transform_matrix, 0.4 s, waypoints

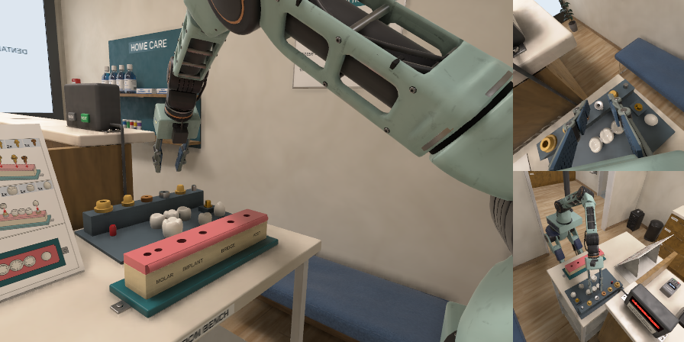R 756 -301 155, 53 -34 -78, -54 -84 0, 42. Camera 130 314 315, 49 -85 -20, -86 -50 4
matrix: 0.656 -0.535 0.532 0.756 -0.415 -0.845 -0.339 -0.301 0.631 0.002 -0.776 0.155; gripper: 0.042

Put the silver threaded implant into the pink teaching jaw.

matrix: 0.651 -0.535 0.538 0.766 -0.413 -0.845 -0.340 -0.297 0.637 -0.001 -0.771 0.151
